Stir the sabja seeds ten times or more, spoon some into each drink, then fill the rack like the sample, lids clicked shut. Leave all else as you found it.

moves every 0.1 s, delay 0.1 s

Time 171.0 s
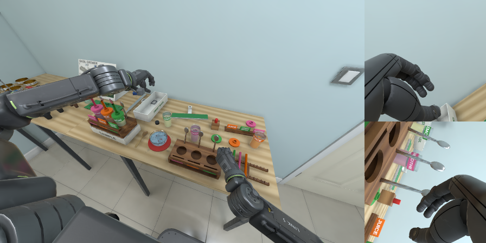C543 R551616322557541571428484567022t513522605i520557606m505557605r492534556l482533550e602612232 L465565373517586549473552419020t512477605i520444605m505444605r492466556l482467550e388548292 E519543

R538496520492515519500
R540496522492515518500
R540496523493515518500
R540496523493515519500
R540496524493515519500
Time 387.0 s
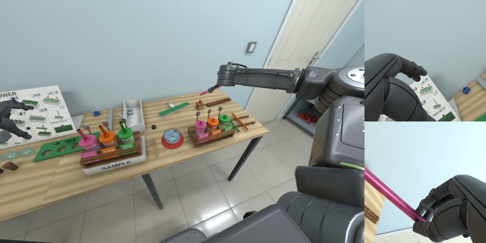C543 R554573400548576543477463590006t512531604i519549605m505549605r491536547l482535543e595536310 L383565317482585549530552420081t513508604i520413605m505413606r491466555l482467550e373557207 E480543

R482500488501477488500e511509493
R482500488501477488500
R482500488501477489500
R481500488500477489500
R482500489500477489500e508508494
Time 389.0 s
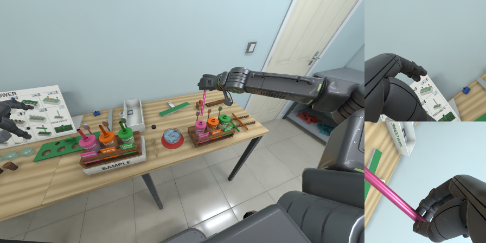C543 R529573388514554583402499518006t512531604i519549605m505549605r491536547l482535543e604541303 L383564317482585549530552420081t513508604i520413605m505413606r491466555l482467550e373557207 E480543

R501511500500500499500
R501523502500499499500
R501533503
R501536504500499499500
R502531505
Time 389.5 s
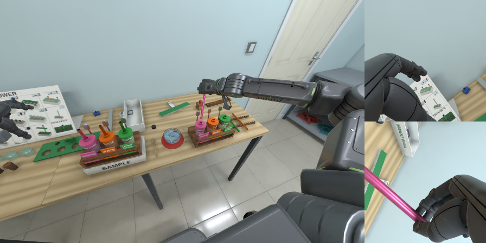C543 R529580389514554583401500517006t512531604i519549605m505549605r491536547l482535543e604542304 L383564317482585549530552420081t513508604i520413605m505413606r491466555l482467550e373557207 E480543

R502523506
R503513504
R503506503
R500502502
R498501502
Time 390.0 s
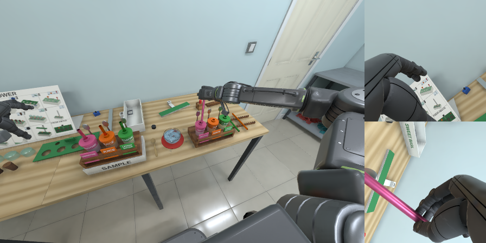C543 R530587391514554583401501517005t512531604i519549605m505549606r491536547l482535543e603546306 L383564317482585549530552420081t513508604i520413605m505413606r491466555l482467550e373557207 E480543

R499501501
R503501501
R502501501
R499501502
R500501502t502521491m500488494
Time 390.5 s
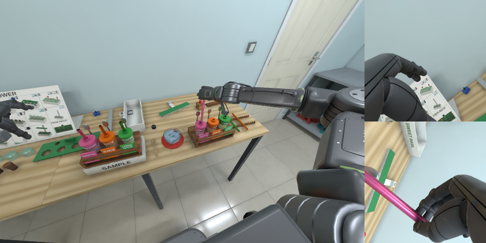C543 R529588392514554583401501517005t512531604i519549605m505549606r491536547l482535543e602546306 L383564317482585549530552420081t513508604i520413605m505413606r491466555l482467550e373557207 E480543

R502501502
R503501501
R501501500501500499500
R499499494506500498500
R498497487513500497500
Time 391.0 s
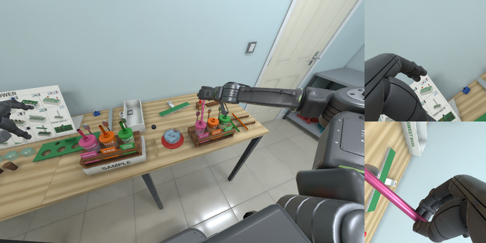C543 R530589393515554583401501517005t512531604i519549605m507549605r491536547l482535543e602546307 L383564317482585549530552420081t513508604i520413605m505413606r491466555l482467550e373557207 E480543

R497494480518500497500
R497493476521500497500
R497492475522500496500
R496493475523500496500
R496495475523500496500
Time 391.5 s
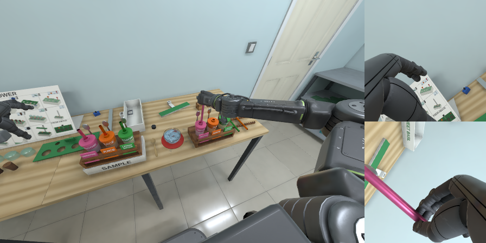C543 R528586386517531593402502517005t512531604i519549605m507549605r491536547l482535543e606552304 L383564317482585549530552420081t513508604i520413605m505413606r491466555l482467550e373557207 E480543

R495496474523500496500
R495499474522499496500
R496500475521499496500
R497501481515499498500
R498500489509500499500
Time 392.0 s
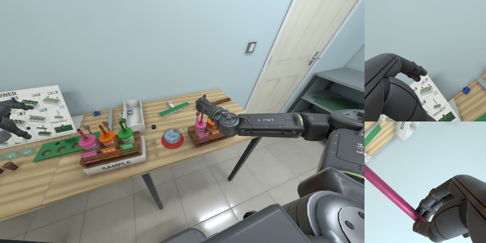C543 R527585376517502598402502517005t512531604i519549605m507549605r491536547l482535543e608558302 L383564317482585549530552420081t513508604i520413605m505413606r491466555l482467550e373557207 E480543

Rt503521491i499490496m497487493
hold
hold
Rm501489495
R501502497
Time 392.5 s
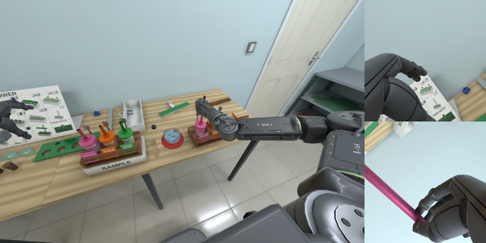C543 R526585374517496598402501517005t512531604i520549605m503549605r491536547l482535543e607559302 L383564317482585549530552420081t513508604i520413605m505413606r491466555l482467550e373557207 E480543

R500507494
R500513493
R500518494
R500522497
R500524498
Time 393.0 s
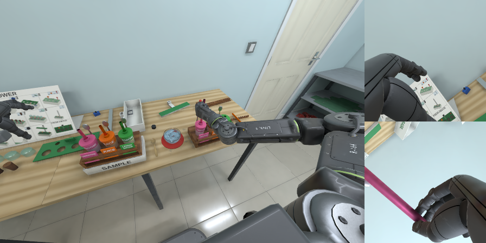C543 R526589373517496598402501517005t513531604i520549605m504549605r491536547l482535543e607560302 L383564317482585549530552420081t513508604i520413605m505413606r491466555l482467550e373557207 E480543

R501524499e492505508
R500524499
R500524499
R501524499
R500524499
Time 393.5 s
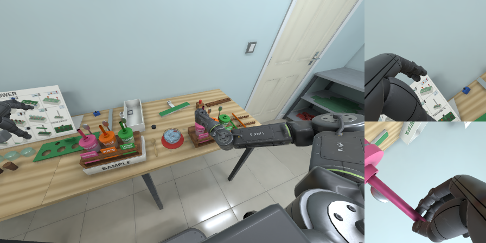C543 R526600373517496598402501517005t513531604i520549605m504549605r491536547l482535543e604563305 L383564317482585549530552420081t513508604i520413605m505413606r491466555l482467550e373557207 E480543

R501525499
R501524499
R501525499
R501520499t501511496i499495498m500494497
Rt499500500i500499500m500499500
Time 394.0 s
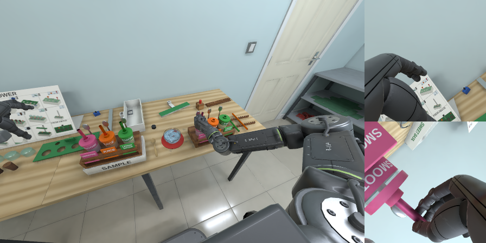C543 R526609373517496598402501517006t513531604i520549605m504549605r491536547l482535543e602566307 L383564317482585549530552420081t513508604i520413605m505413606r491466555l482467550e373557207 E480543

Rt500499500i500501500m500501500
R500501499t500499500i500502500m500502500
Rt500499500i500502500m500503500
Rt500498500i500503500m500503500
Rt500495500i500505500m500505500r500498502l500499503
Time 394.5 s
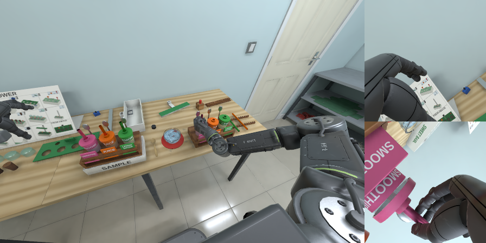C543 R526611373517496598402501517012t513528605i521552605m504552606r491536547l482535543e600568308 L383564317482585549530552420081t513508604i520413605m505413606r491466555l482467550e373557207 E480543

Rr500498503
Ri499502500m501502499r500498506l500499505
hold
Rm501500500
Rr500500502l501500501
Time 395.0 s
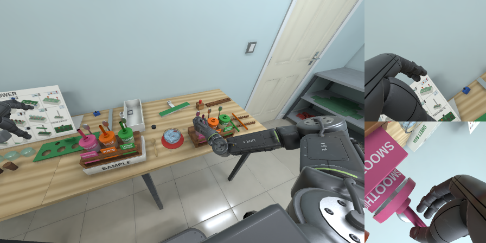C543 R526611373517496598402501517020t513523605i520556605m505555605r491534553l481534548e600568308 L383564317482585549530552420081t513508604i520413605m505413606r491466555l482467550e373557207 E480543

Rl501500501
Rr500500502
Rl500500501
hold
Rl500499501
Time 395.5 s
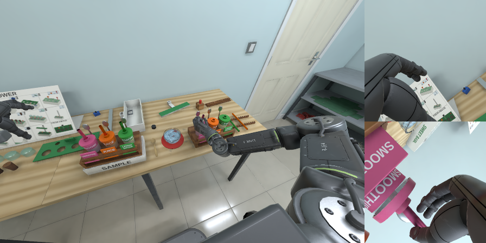C543 R526611373517496598402501517020t513523605i520556605m505556605r491534555l482533549e600568308 L383564317482585549530552420081t513508604i520413605m505413606r491466555l482467550e373557207 E480543

hold
hold
hold
hold
hold
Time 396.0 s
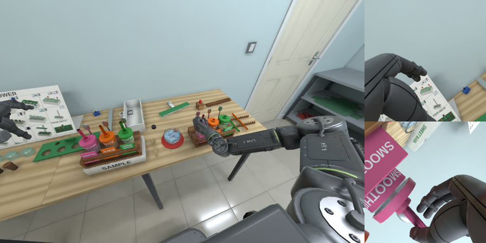C543 R526611373517496598402501517020t513523605i520556605m505556605r491534556l482533550e600568308 L383564317482585549530552420081t513508604i520413605m505413606r491466555l482467550e373557207 E480543

hold
hold
hold
hold
hold
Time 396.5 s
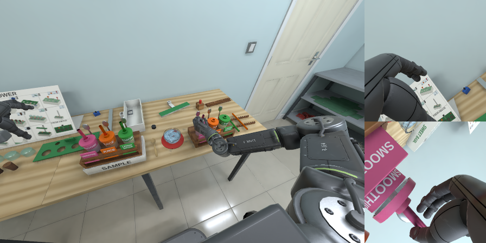C543 R526611373517496598402501517020t513523605i520556605m505556605r491534556l482533550e600568308 L383564317482585549530552420081t513508604i520413605m505413606r491466555l482467550e373557207 E480543

hold
hold
hold
hold
hold
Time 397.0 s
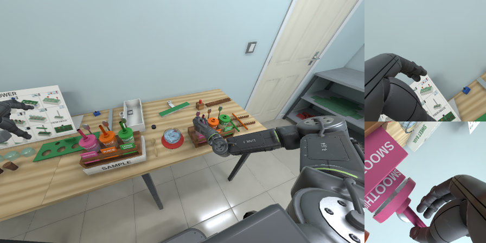C543 R526611373517496598402501517020t513523605i520556605m505556605r491534556l482533550e600568308 L383564317482585549530552420081t513508604i520413605m505413606r491466555l482467550e373557207 E480543

hold
hold
hold
hold
hold
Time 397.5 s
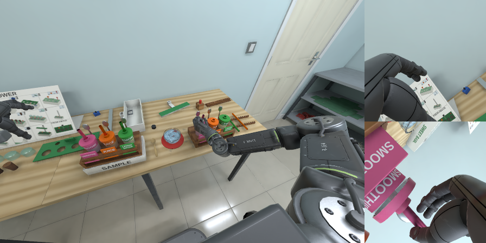C543 R526611373517496598402501517020t513523605i520556605m505556605r491534556l482533550e600568308 L383564317482585549530552420081t513508604i520413605m505413606r491466555l482467550e373557207 E480543

hold
hold
hold
hold
hold
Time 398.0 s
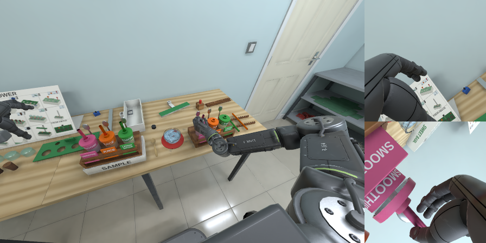C543 R526611373517496598402501517020t513523605i520556605m505556605r491534556l482533550e600568308 L383564317482585549530552420081t513508604i520413605m505413606r491466555l482467550e373557207 E480543

hold
hold
hold
hold
hold
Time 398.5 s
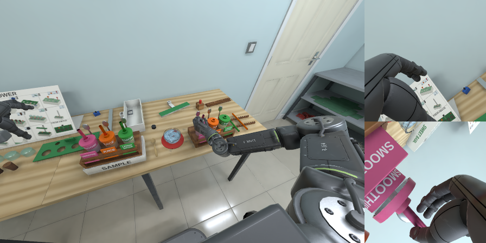C543 R526611373517496598402501517020t513523605i520556605m505556605r491534556l482533550e600568308 L383564317482585549530552420081t513508604i520413605m505413606r491466555l482467550e373557207 E480543

hold
hold
hold
hold
hold
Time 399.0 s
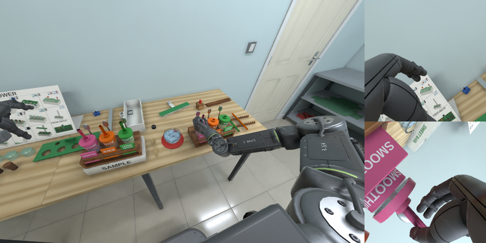C543 R526611373517496598402501517020t513523605i520556605m505556605r491534556l482533550e600568308 L383564317482585549530552420081t513508604i520413605m505413606r491466555l482467550e373557207 E480543

hold
hold
hold
hold
hold
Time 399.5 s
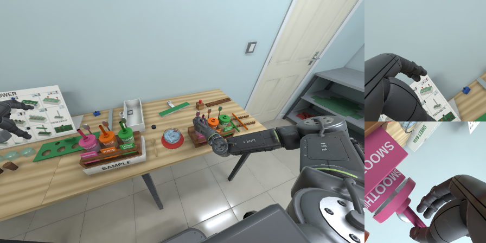C543 R526611373517496598402501517020t513523605i520556605m505556605r491534556l482533550e600568308 L383564317482585549530552420081t513508604i520413605m505413606r491466555l482467550e373557207 E480543

R499492489
R497484479t500501500i500499501m500499500
R496471473498499500500
R496463474495498500500i500499500
R498469481489496500500
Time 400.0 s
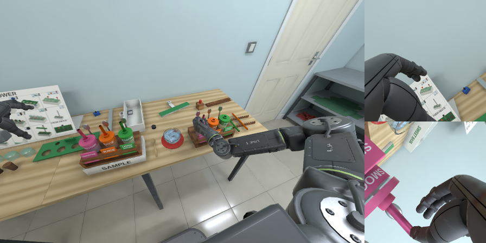C543 R525604366517499599401502517018t513524605i520555606m505555605r491534556l482533550e604566305 L383564317482585549530552420081t513508604i520413605m505413606r491466555l482467550e373557207 E480543

R500481487484494500500
R501493491480492499500
R501499493478491499500
R501501493478491500500
R501502493478491500500
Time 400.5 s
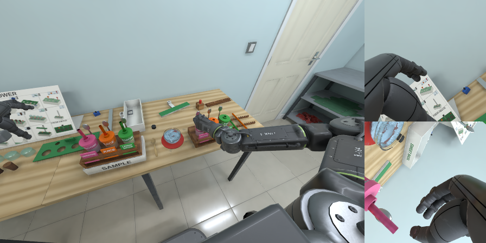C543 R524601362507524597400506506018t513524605i520554605m505555605r491534556l482533550e611560298 L383564317482585549530552420081t513508604i520413605m505413606r491466555l482467550e373557207 E480543

R501502493477491500500
R501503494477492500500
R501502495477492500500
R501502495477492501500
R501502495477492501500
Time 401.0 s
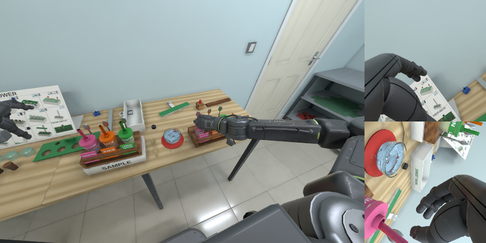C543 R525603360498550587400507494018t513524605i520554605m505555605r491534556l482533550e613557295 L383564317482585549530552420081t513508604i520413605m505413606r491466555l482467550e373557207 E480543

R500502495477491501500
R500503495477491500500
R500503495477491500500
R500503495477491500500
R500503495477492500500
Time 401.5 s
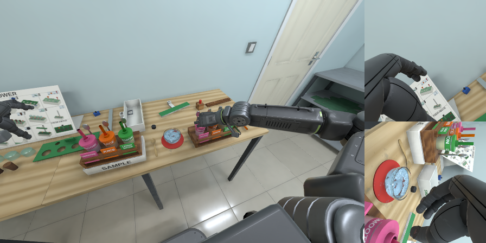C543 R525605358490574567402504481018t513524605i520554605m505555605r491534556l482533550e612554296 L383564317482585549530552420081t513508604i520413605m505413606r491466555l482467550e373557207 E480543

R499502495479492500500
R499502495482493500500e490494513
R499501496487495501500e493495509
Re495496506
hold
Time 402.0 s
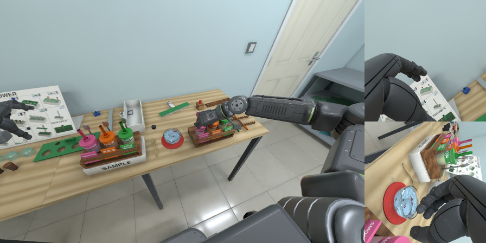C543 R524607356484588545404497472018t513524605i520554605m505555605r491534556l482533550e609552300 L383565317482585549530552420081t513508604i520413605m505413606r491466555l482467550e373557207 E480543

hold
hold
hold
hold
B500497500
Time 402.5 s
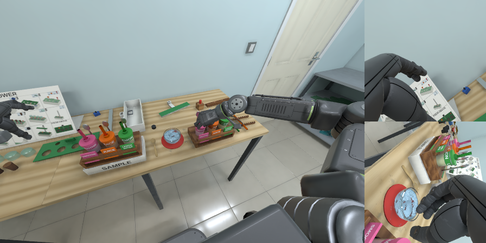C543 R524607356484589543404497471018t513524605i520554605m505555605r491534556l482533550e609551300 L383565317482585549530552420081t513508604i520413605m505413606r491466555l482467550e373557207 E480543

B501489500
B502479500
B503470500
B504461500
B505453500
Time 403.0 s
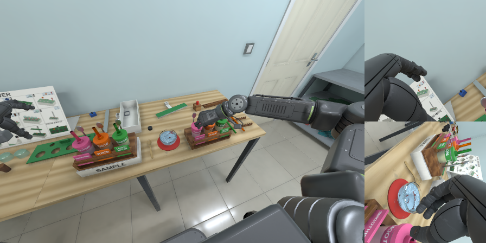C543 R525607356484589543404497471018t513524605i520554605m505555605r491534556l482533550e608551300 L383565317482585549530552420081t513508604i520413605m505413606r491466555l482467550e373557207 E480543

B506446501
B506441501
R501499499 B506437500
B506434500
B507431500
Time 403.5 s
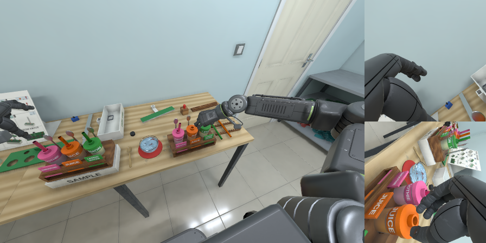C543 R524607356484589543404497471018t513524605i520554605m505555605r491534556l482533550e609551300 L383565317482585549530552420081t513508604i520413605m505413606r491466555l482467550e374557207 E480543

B507431501
B507432500
B507435500
B507438500
B506443501
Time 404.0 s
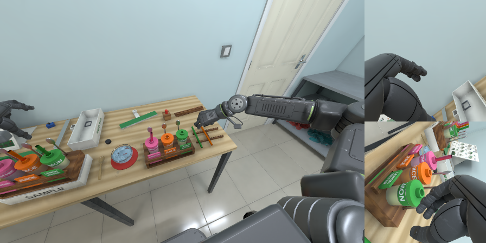C543 R524607356484589543404496471018t513524605i520554605m505555605r491534556l482533550e608551300 L383565317481585548530552420081t513508604i520413605m505413606r491466555l482467550e373557207 E480543

B505449501
B504456500
B503464500
B503473500
B502483500
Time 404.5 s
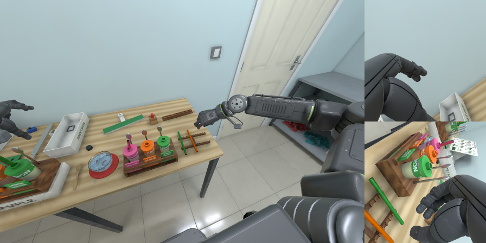C543 R524607356484589543404496471018t513524605i520554605m505555605r491534556l482533550e606551299 L382564317481585548530552420081t513508604i520413605m505413606r491466555l482467550e371557206 E480543

hold
hold
hold
hold
hold
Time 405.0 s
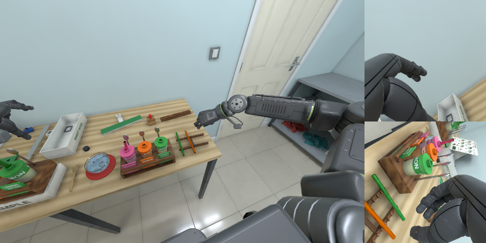C543 R524607356484589543404497471018t513524605i520554605m505555605r491534556l482533550e609551301 L383565317482585549530552420081t513508604i520413605m505413606r491466555l482467550e374557207 E480543

hold
R497510509495500498500
R490520517489500496500
R485531528484500494500
R481537534481500493500
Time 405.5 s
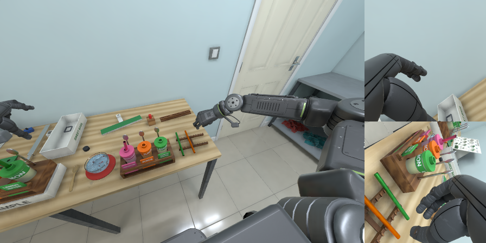C543 R522612360487593535404497471018t513524605i520554605m505555605r491534556l482533550e602551307 L383565317481585549530552420081t513508604i520413605m505413606r491466555l482467550e373557207 E480543

R480541537479500492500
R480541537479500492500
R482538533481500493500
R484531527484501494500
R489521517490501496500
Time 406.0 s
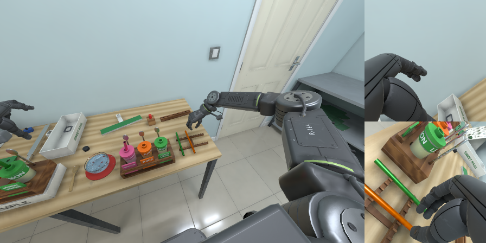C543 R516627372496599510404499471018t513524605i520554605m505555605r491534556l482533550e583556321 L383565317481585548530552420081t513508604i520413605m505413606r491466555l482467550e374557206 E480543

hold
hold
hold
hold
hold
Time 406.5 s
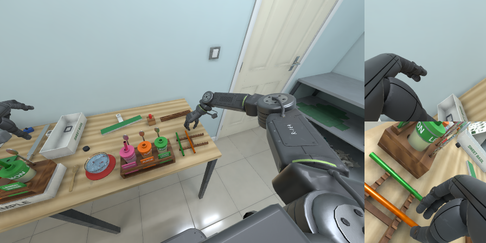C543 R514631376499600503404500472018t513524605i520554605m505555605r491534556l482533550e573561325 L383565317481585549530552420081t513508604i520413605m505413606r491466555l482467550e373557206 E480543

R494511502500499500500
R487521503
R483529503
R483530503500499500500
R488527502
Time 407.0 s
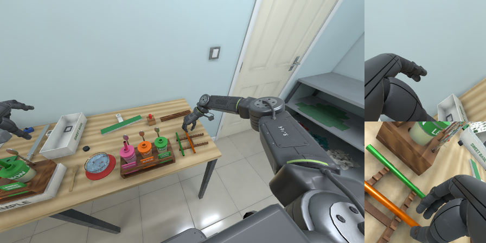C543 R509639377499600503404500471018t513524605i520554605m505555605r491534556l482533550e566566326 L383565317482585548530552420081t513508604i520413605m505413606r491466555l482467550e374557206 E480543

R494523500
R498515499
hold
hold
hold
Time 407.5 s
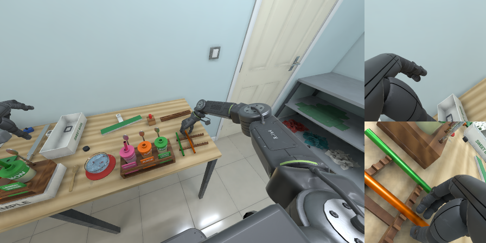C543 R507645377499600503404500471018t513524605i520554605m505555605r491534556l482533550e562571326 L383565317482585549530552420081t513508604i520413605m505413606r491466555l482467550e374557206 E480543

hold
R501501499
R501503499t500504500i500497500m500497500
Rt500506500i500495500m500495500
Rt500506500i500495500m500495500
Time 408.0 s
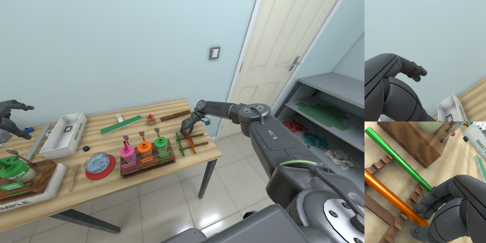C543 R507646377499600503404500471012t513527605i520552605m505552605r491534556l482533550e562571326 L383565317482585549530552420081t513508604i520413605m505413606r491466555l482467550e374557206 E480543

Rt500506500i500495500m500495500
R501500498t500502500i500499500m500499500
Rt501510496i499496498m500496498r500500499l500500499
Rt502519493i499492497m499492496r500500497l501500498
Rt503524489i498489495m499489494
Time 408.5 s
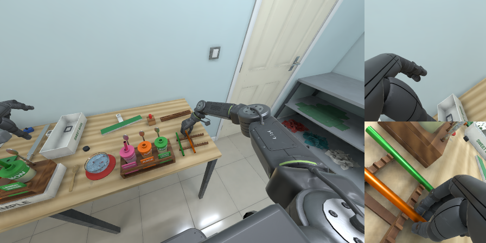C543 R508646377499600503404500471007t513530605i520550605m505550605r491534555l482533550e562571326 L383565317482585549530552420081t513508604i520413605m505413606r491466555l482467550e374557206 E480543

Rt502522490l501501498
Ri498488496r500500498l501500498
Rr500500498
Rr500500498l500500498
hold
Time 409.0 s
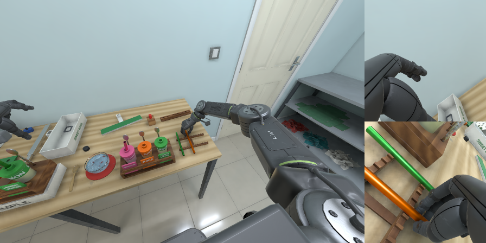C543 R508646377499600503404500471005t513531604i520549605m505549605r492533551l483533547e562571326 L383565317482585549530552420081t513508604i520413605m505413606r491466555l482467550e374557206 E480543

Rr500500498l500500498
hold
hold
R501488499r500501498l500501499
R501477499
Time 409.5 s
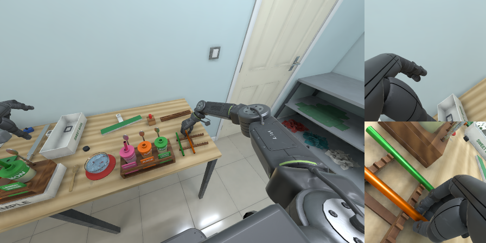C543 R508646377499600503404500471005t513531604i520549605m505549605r492533549l482533544e562571326 L383565317482585549530552420081t513508604i520413605m505413606r491466555l482467550e374557206 E480543

R500467499501500501500
R497463497502499501500
R490459493504497503500
R482455488507495505500
R472451483510493507500e515473498
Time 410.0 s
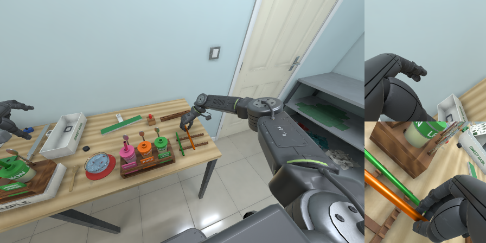C543 R506633376498600506405499469005t513531604i520549606m505549605r492534548l482534544e567565326 L383565317482585549530552420081t513508604i520413605m505413606r491466555l482467550e374557206 E480543

R466448479513491509500
R461446476515490510500
R459445474516489511500
R459445474516489511500
R458446474516489511500e500479499
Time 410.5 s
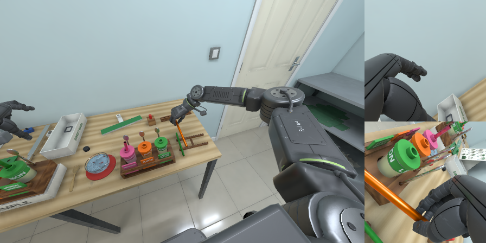C543 R491613369484596524410495457005t513531604i520549606m505549605r492534548l482534544e574555325 L383565317482585549530552420081t513508604i520413605m505413606r491466555l482467550e374557206 E480543

R457448474517489512500e496479500
R455451473517488512500
R454455472518488512500
R453458472518488513500
R453462472518488513500
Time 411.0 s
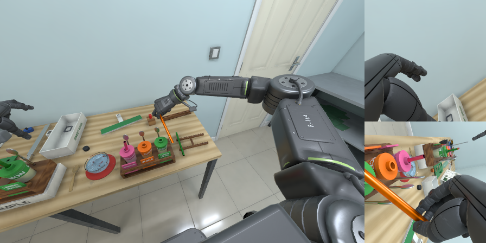C543 R471590358462582543420494441005t513531604i520549606m505549605r492534548l482534544e572545325 L383564317482585549530552420081t513508604i520413605m505413606r491466555l482467550e374557207 E480543

R453466472518488513500e479492505
R454468473518488513500e476491505
R454470473518488512500t502521491i498488495m500490496r500501499l500501499
R459473476517489511500
R466478479514491509500
